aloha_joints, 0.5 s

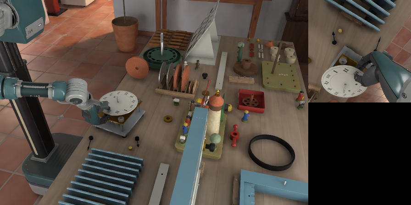R joints 66 65 -81 89 104 -65 121, 540 -233 912, 18 87 -46, -14 -44 -89, 14, tips 15 32 125, 24 61 126, 7 61 126, -10 40 66, -22 39 59. Torso joints 732. Base. Camera 952 -995 1622, -21 76 -62, 97 25 -2
[1.161, 1.129, -1.415, 1.562, 1.807, -1.129, 2.111, 0.14, 0.015, 0.032, 0.125, 0.024, 0.061, 0.126, 0.007, 0.061, 0.126, -0.010, 0.040, 0.066, -0.022, 0.039, 0.059, 0.732, 0.000, 0.000, 0.000]

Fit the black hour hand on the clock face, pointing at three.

[1.164, 1.188, -1.388, 1.549, 1.844, -1.175, 2.045, 0.26, 0.015, 0.026, 0.125, 0.024, 0.067, 0.126, 0.007, 0.067, 0.126, -0.010, 0.041, 0.066, -0.022, 0.039, 0.059, 0.732, 0.000, 0.000, 0.000]
